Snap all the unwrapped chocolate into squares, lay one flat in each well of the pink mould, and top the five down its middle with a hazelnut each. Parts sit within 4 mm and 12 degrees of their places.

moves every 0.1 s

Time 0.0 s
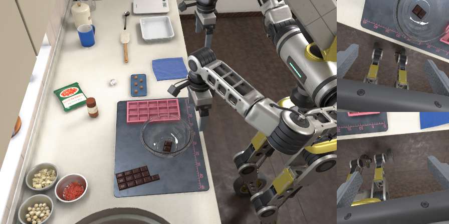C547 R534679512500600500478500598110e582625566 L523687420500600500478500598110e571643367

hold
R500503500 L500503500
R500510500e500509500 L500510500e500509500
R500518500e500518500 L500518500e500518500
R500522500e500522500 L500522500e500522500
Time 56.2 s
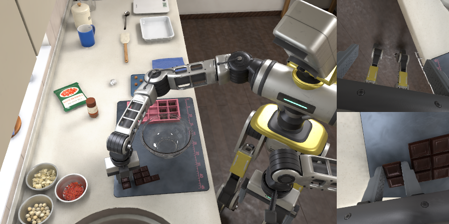C547 R461751400500600500596500529029e490692466 L562698344500600500417500556110e634654339

R500500501507500502500
R500498501512500503497
R499496501503500501500
R499492503491500497500
R499483511490501497500
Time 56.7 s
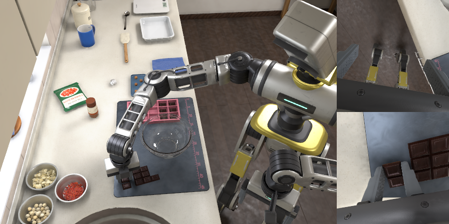C547 R461749401499600504596500529029e490692465 L562698344500600500417500556110e634654339

R498476520496502499500
R497479537499503500500
R496486554500503500500
R498493564500504499500
R501497564500505499500
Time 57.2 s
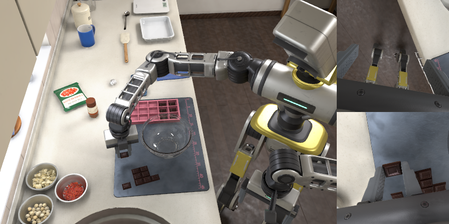C547 R460740424500600499597500524029e492685489 L562698344500600500417500556110e634654339

R505500564501505500500
R509500563501505500500
R514501562500505499500
R519501561500505499500
R523502560500505500500e539472542
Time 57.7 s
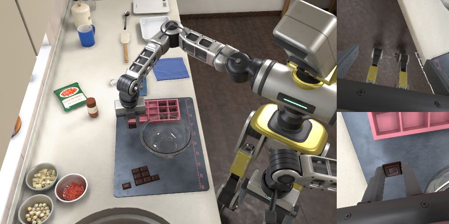C547 R464740455500600500599500515029e506670516 L562698344500600500417500556110e634654339

R526502559500504500500
R528503557500504499500
R529503554501503499500
R526503545500502499500
R520502533500501500500e531490513
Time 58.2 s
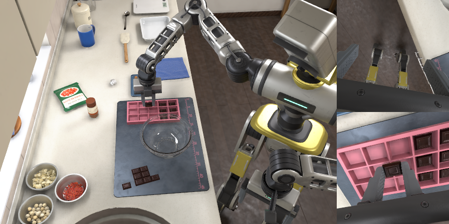C547 R481742488500600500600500508029e529657532 L562698344500600500417500556110e634654339

R511501517
R503500505
hold
hold
R500507500
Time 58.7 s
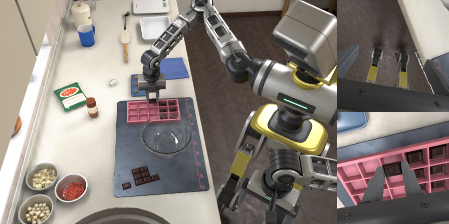C547 R483742493500600500600500508029e534656534 L562698344500600500417500556110e634654339

R499512500
R499511500
R500507500
R500503500
R500501500500500500508
